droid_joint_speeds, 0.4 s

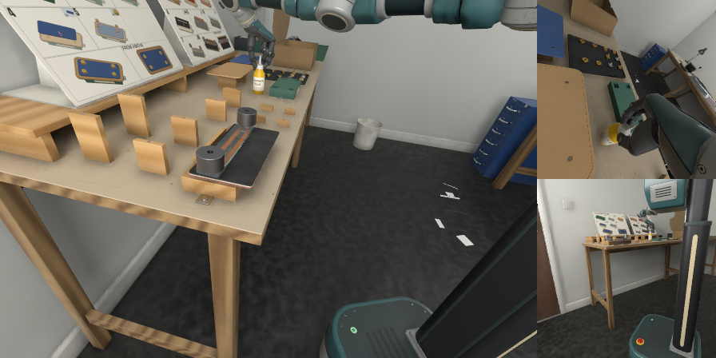R joints 73 60 -47 21 24 -107 108, 373 -737 900, -2 0 -100, -92 -40 1, 17, tips 15 31 124, 23 61 124, 6 64 125, -10 43 56, -22 42 51. Torso joints 631. Base. Camera 533 197 1075, -20 -80 -57, -98 19 8

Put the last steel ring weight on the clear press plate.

[0.00, 0.01, 0.00, 0.01, 0.00, -0.01, 0.00, 0.76, 0.000, -0.038, 0.009, 0.002, 0.016, 0.002, 0.001, 0.027, 0.007, 0.000, 0.000, 0.000, 0.000, 0.000, 0.000, 0.000, 0.000, 0.000, 0.000]
